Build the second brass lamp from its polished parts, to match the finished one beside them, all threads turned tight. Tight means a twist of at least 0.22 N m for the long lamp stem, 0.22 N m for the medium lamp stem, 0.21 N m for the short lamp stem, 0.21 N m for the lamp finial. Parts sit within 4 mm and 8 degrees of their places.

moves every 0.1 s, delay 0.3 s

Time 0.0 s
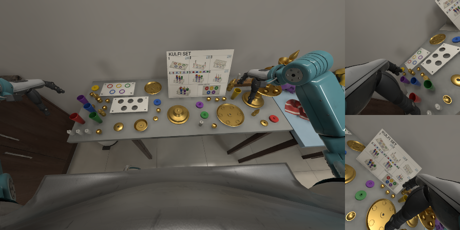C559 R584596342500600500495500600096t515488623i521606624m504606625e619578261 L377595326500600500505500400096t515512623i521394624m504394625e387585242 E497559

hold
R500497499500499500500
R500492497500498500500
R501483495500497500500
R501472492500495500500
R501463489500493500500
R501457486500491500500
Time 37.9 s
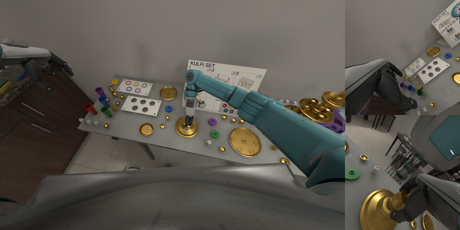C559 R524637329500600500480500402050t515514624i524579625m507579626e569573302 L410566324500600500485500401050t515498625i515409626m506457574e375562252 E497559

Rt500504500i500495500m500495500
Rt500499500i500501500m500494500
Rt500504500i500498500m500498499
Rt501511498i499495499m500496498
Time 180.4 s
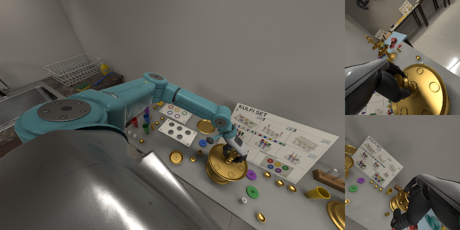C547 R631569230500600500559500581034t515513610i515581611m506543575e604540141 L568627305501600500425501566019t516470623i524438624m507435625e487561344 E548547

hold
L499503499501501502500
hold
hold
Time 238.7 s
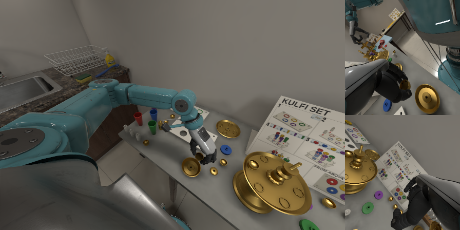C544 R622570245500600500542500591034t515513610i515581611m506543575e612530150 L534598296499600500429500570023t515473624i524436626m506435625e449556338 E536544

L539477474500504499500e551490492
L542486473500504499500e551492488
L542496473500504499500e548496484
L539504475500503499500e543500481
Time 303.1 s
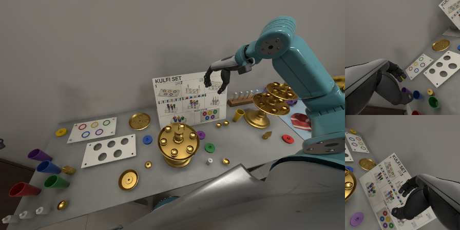C549 R545570348500600500442500581042t515518625i524575625m507575625e615560299 L385570276500600500522500402042t515482624i524425625m506424625e375538182 E476550

R500513499e503511502 L500513499e500512499
Re504503500 L500506499
hold
R501500500
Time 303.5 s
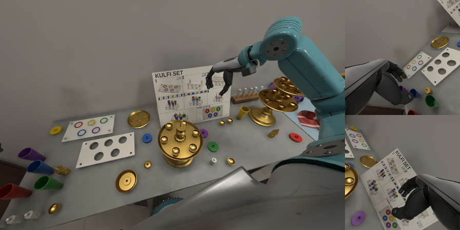C550 R547569344500600500442500581042t515518625i524575625m507575625e618555297 L387568273500600501522500402042t515482624i524425625m506424625e377533179 E476550

hold
hold
L501501501
L505502504t500498500
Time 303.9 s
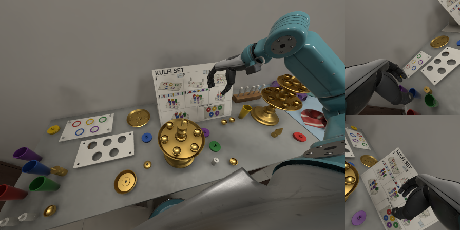C549 R547568344500600500442500581042t515518625i524575625m507575625e618554296 L387568272500600501522500402042t515482624i524425625m506424625e377533178 E476550

L511505509500501500500t500494499i500502500m500502500
L520509517500502500500t500499500i500499500m501500500
L529512524500503500500t500496500i500502500m500502500
L536515530500503500500t500501500
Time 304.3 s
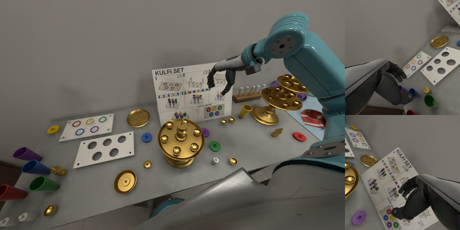C549 R547568344500600500442500581042t515518625i524575625m507575625e618554296 L389569274500600500522500402040t515480624i524426625m506425625e376536182 E476550

R500500500 L539516533500503500500t500498500i500501500m500501500
L540516533500504500500t500501500m500501500
L540516533500504501500
L540517533500504500500
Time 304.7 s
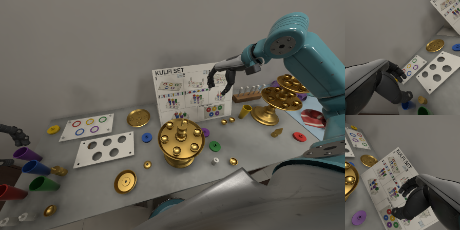C549 R547568344500600500442500581042t515518625i524575625m507575625e618554296 L402574284501600500518500402037t515478624i524427625m506426625e374555203 E476550

L540517533500504500500
L540516532500504500500
L540516532501504500500
L540517533501503500500
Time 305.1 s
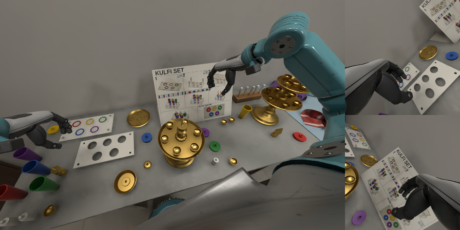C549 R547568344500600500442500581042t515518625i524575625m507575625e618554296 L419581299500600500512500401037t515479624i524427625m506427625e381565226 E476550

L540517533501503500500
L539517533500504500500
L539518532500504500500
L539520532501503500500
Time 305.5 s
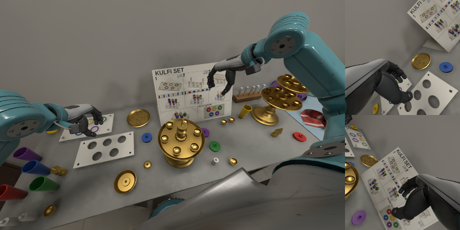C549 R547568344500600500442500581042t515518625i524575625m507575625e618554296 L436588313500600500507500400037t515479624i524427625m506427625e393571244 E476550

L538521532501503500500
L537522531501503499500
L537523531501503499500e531502520
L534523529
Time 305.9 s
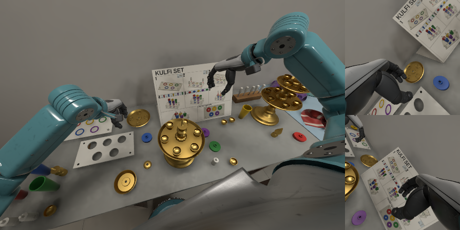C549 R547568344500600500442500581042t515518625i524575625m507575625e618554296 L455597329499600499501499400037t515479624i524427625m506427625e407574256 E476550

L530521526501502500500
L522517518
L513511511
L505505505
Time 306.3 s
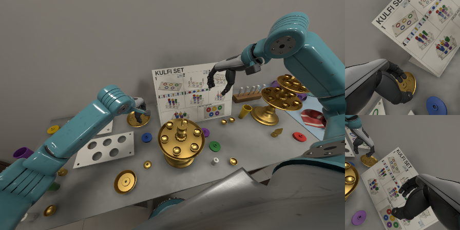C549 R547568344500600500442500581042t515518625i524575625m507575625e618554296 L470607341500600499498499400037t515479624i524427625m506427625e421575265 E476550

hold
hold
hold
hold
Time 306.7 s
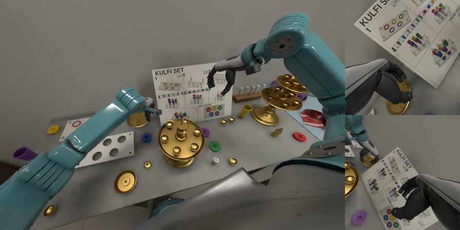C549 R547568344500600500442500581042t515518625i524575625m507575625e618554296 L474609344500600500497500400037t515479624i524427625m506427625e425575266 E476550

L504500502
L508500503500501500500
L511499503
L512499503
L513500503e508495506
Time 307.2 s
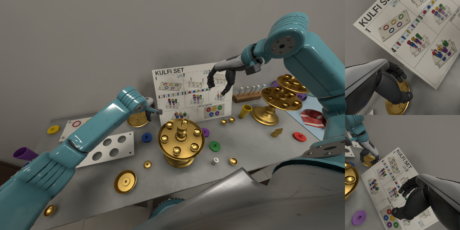C549 R547568344500600500442500581042t515518625i524575625m507575625e618554296 L476609345500600500496500400037t515479624i524427625m506427625e426575267 E476550

L512500503e505493506
L512500503e505492506
L512500502e506493505
L511500502e507493505
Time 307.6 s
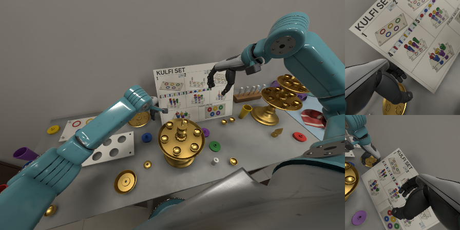C549 R547568344500600500442500581042t515518625i524575625m507575625e618554296 L481609346500600500496500400037t515479624i524427625m506427625e429573269 E476550

L511500503i500501500e507493505
L510500503e505493504
L508500502i500501501e504493504
Li500500501
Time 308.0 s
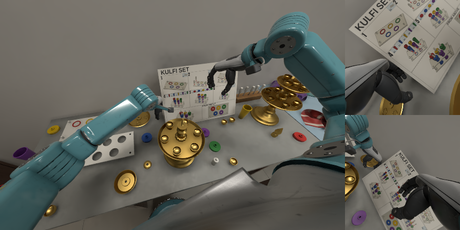C549 R547568344500600500442500581042t515518625i524575625m507575625e618554296 L486609347500600500496500400037t515479624i524427625m506427625e432570271 E476550

L501500500
hold
hold
hold
